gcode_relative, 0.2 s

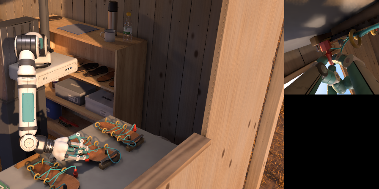R 595 -244 67, 65 68 -33, 5 39 92, 31, tips 0 25 109, 10 0 148, 16 22 108, -10 15 149, -9 -11 149. Base. Camera 1419 -1240 975, -44 79 -43, 85 51 7

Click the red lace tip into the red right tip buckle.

G91 G1 X0.0 Y0.0 Z0.0 A0.0 B0.0 C0.0 S16.1
